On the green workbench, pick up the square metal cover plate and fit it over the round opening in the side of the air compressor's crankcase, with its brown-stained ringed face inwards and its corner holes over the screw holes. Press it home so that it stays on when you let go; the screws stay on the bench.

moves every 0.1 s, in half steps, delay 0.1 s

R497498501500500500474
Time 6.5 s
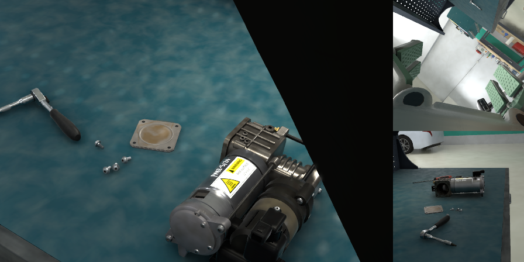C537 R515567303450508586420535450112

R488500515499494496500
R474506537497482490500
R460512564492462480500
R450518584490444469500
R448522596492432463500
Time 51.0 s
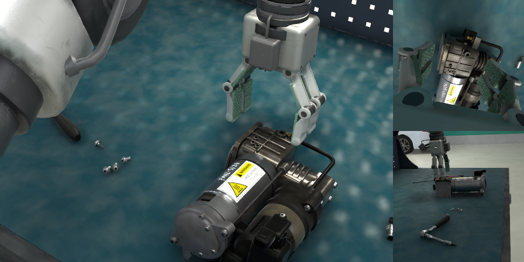C537 R528615413499600493583497445085

R495522496
R498532495
R498534495502502501500
R498528495
R497518497
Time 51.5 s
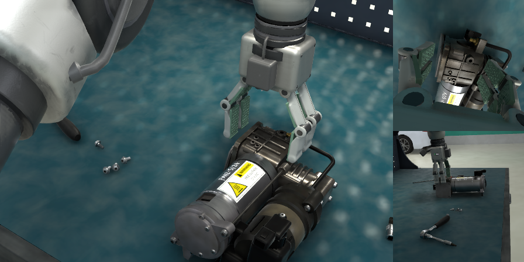C537 R528622412499600493583497444085

R499506497501500498500
hold
hold
R499496497500500500490
hold
hold
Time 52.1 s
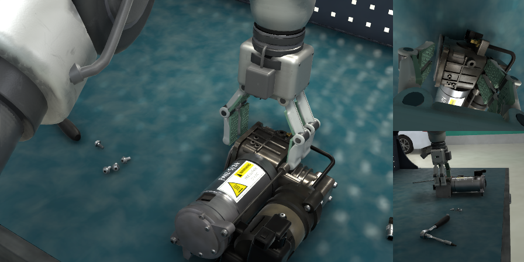C537 R528624412499600493583497444085

hold
hold
hold
R501496496
R505496493
hold
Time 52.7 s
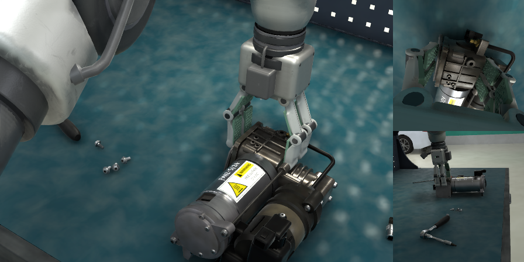C537 R528624412499600493583497444075

hold
R501496496
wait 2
R503496497500500500500
R504496495501500503500
R506494496502500507500
R506492496501500509500
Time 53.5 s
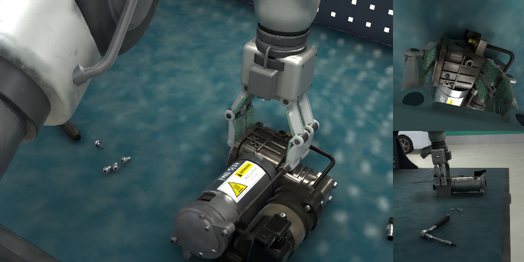C537 R528624412498600494583498444075

R506492496501500509500
R506492496503500510500
R505494498503500510500
R505494498502500507500
hold
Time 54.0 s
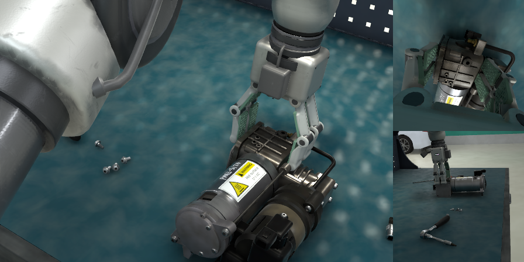C537 R529623412489599496583507444075

hold
R502496494500500500500
hold
hold
hold
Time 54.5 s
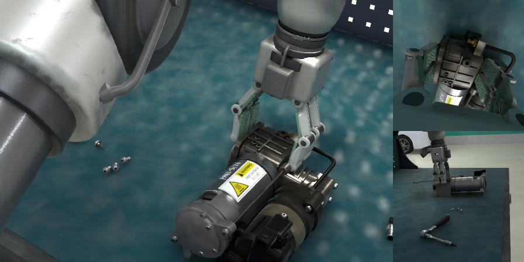C537 R529623412487599497582509444075

R501500496
R501502496
R501504496
hold
hold
hold
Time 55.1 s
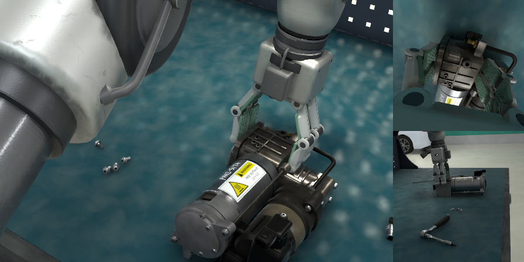C537 R529624412487599497582509444076

R499496497500500500510
R496494499
R496494499
R498490499
R500464500
R502438501500506500500
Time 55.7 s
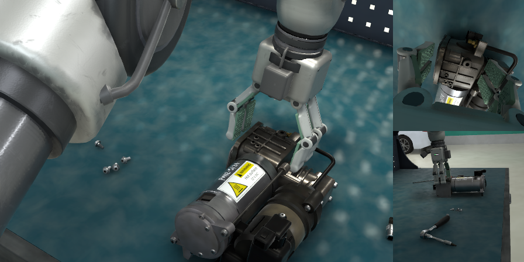C537 R529623412486599497582509444086

R494436506499530497500
R481454510498554495500
R474470514496568494500
R474476512496572494500
R477484511496574494500
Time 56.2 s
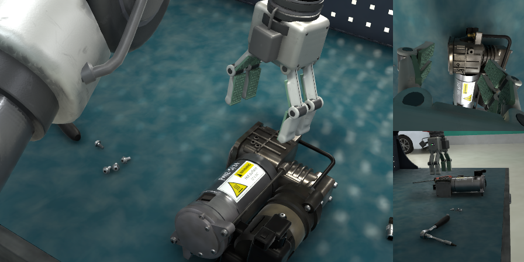C537 R526612414488599499561506421086

R477486511498574495500
R475492510498572495500
R475496510496572494500
R472498511496572494500
R470502512496574494500
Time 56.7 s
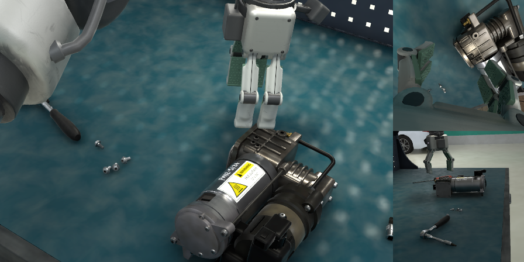C537 R520610418493600501500501400086

R465512513496572494500
R464526512498566495500
R464550510499544497500
R471568504498520499500
R483568500500506500500
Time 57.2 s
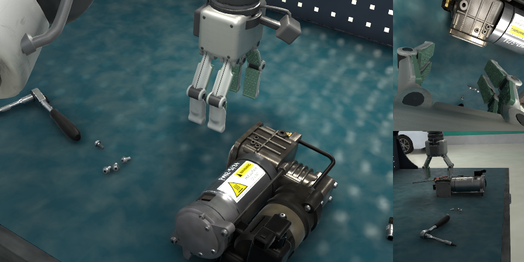C537 R512616421497600500446499416086

R492550497
R499524496
R499506496
R499496497
hold
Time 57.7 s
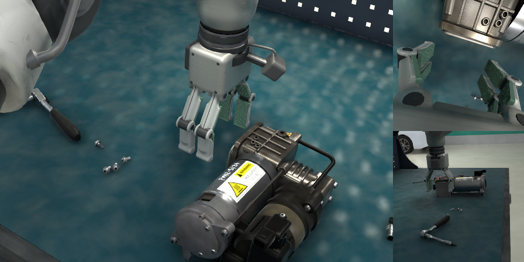C537 R510628421497600500444498417086

hold
hold
R499508497
R499520497501500498500
R501532496
R504534495501500498500
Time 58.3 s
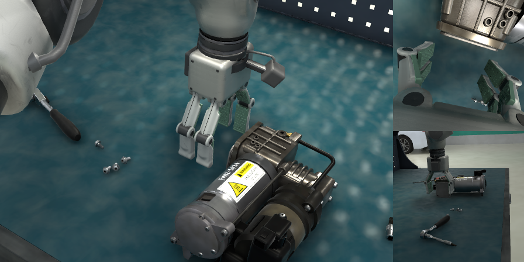C537 R510631421498600500444499417086

R510532491501500498500
R513524488
R513514488
R510506491
hold
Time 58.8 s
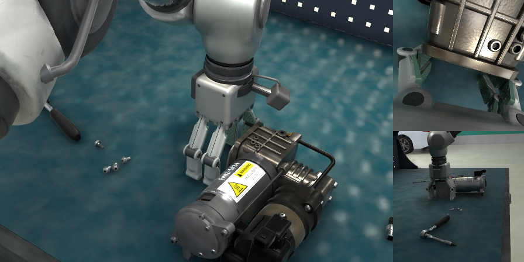C537 R513638419499600500444499417086

hold
R499496497
hold
hold
hold
R499496497500500500474
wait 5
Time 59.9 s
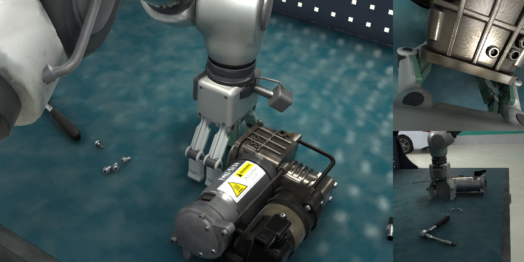C537 R514638419499600500444499417081

hold
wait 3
R496492501
R490486503
R485482507497500501500
R480482508494498504500
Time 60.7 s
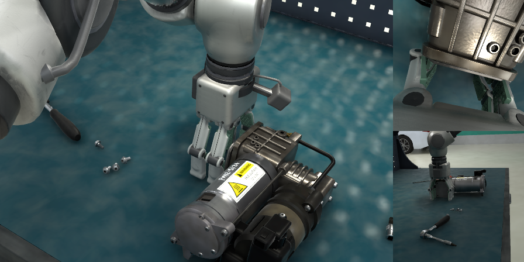C537 R513637419499600500444499417068

R480488508494498506500
R483492506494498504500
R490494503
hold
hold
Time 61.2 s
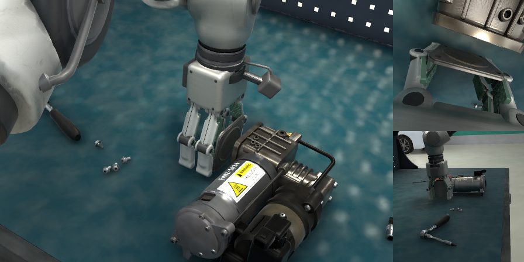C537 R509635422495600496445494417068

hold
R501482498
R503464497
R506444496
R508434495
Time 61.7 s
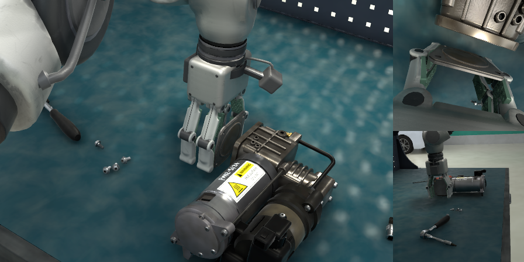C537 R510632422495600496445494417068

R514430492
R519430490
R528444482
R534462478
R532486477
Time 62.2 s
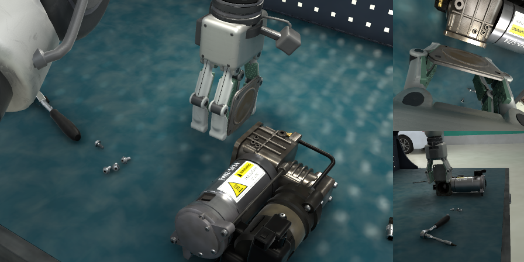C537 R514617420495600496445494417068

R521500484
R510504491500500500500
hold
hold
hold
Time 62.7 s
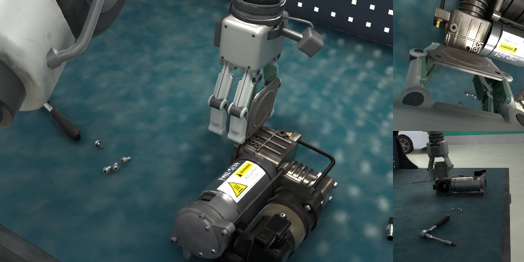C537 R519616417495600496445494417068

hold
R499500497
R497504497
R497508497
R497506497
R499506497
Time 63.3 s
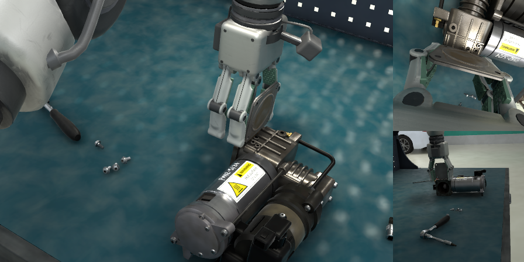C537 R519618416495600496445494417068

R499496497
hold
hold
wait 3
R498496499500500500507
hold
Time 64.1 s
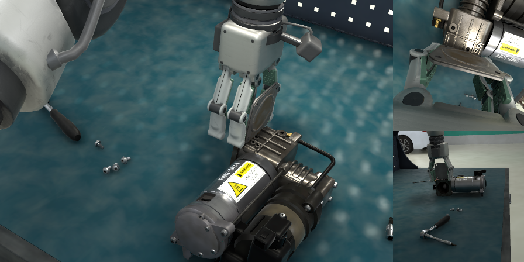C537 R519618416495600496445494417068

hold
R499498497
hold
R499500497
R499504497
